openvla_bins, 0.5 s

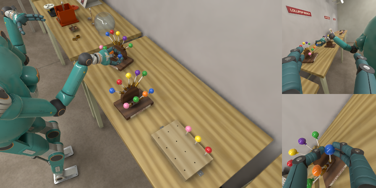R -130 -231 1141, 67 -22 71, 19 97 12, 17, tips 0 -18 144, 12 16 146, -12 16 146. L -642 -408 1118, 84 45 -30, -54 74 -40, 126, tips 0 75 145, 12 -74 147, -12 -74 147. Base. Camera 1690, 0 -66 -76

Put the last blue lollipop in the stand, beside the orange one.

127 127 132 130 138 129 6 128 128 128 128 128 128 128 128 128 128 128 128 128 128 128 255 128 128 128 128 128 128 128 128 128 128 128 128
